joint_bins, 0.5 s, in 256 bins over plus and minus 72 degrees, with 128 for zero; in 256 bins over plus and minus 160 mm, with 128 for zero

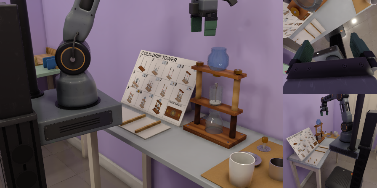R joints 23 14 89 0 77 -7, 473 -171 438, 0 0 -100, -27 -96 0, 94. Torso joints 548. Base. Camera -277 -985 588, 49 81 -33, 85 -52 -2

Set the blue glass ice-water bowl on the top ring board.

131 120 135 128 128 125 254 128 128 128 128
